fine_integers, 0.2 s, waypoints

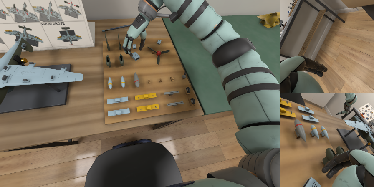R 569 -69 870, 0 -1 -100, -45 89 -1, 39, tips 13 14 104, 20 65 105, 5 65 105. L 147 556 768, -21 -1 -98, -15 -99 4, 81, tips 13 10 103, 18 -89 104, 3 -90 105. Base. Camera 249 -14 1156, 40 -13 -91, -17 -98 7
56877,-6874,86980,7205,-30566,138,3883,1276,1373,10422,1983,6507,10529,526,6524,10515,14694,55580,76843,30885,-2407,-3317,8060,1273,1034,10331,1780,-8905,10425,342,-8954,10524,0,0,0

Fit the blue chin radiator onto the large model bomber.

56914,-6927,86681,7195,-30566,139,3877,1292,1368,10419,1983,6392,10539,525,6559,10491,14705,55572,76842,30910,-2405,-3266,8060,1272,1034,10331,1782,-8905,10425,342,-8954,10524,-3,-86,-2
